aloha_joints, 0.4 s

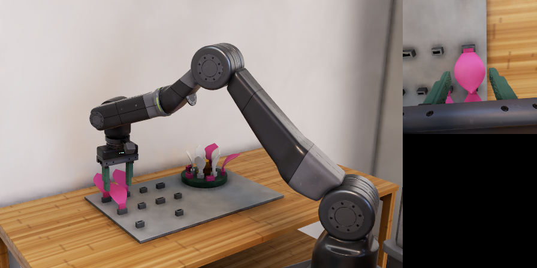R joints -38 55 53 -2 68 29, 632 348 898, 7 1 -100, -15 99 0, 61. Torso joints 410. Base. Camera -652 755 1430, 85 -45 -27, -47 -88 1
[-0.656, 0.956, 0.930, -0.036, 1.194, 0.513, 0.55, 0.410, 0.000, 0.000, 0.000]

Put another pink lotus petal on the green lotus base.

[-0.654, 0.983, 0.961, -0.034, 1.131, 0.512, 0.36, 0.410, 0.000, 0.000, 0.000]
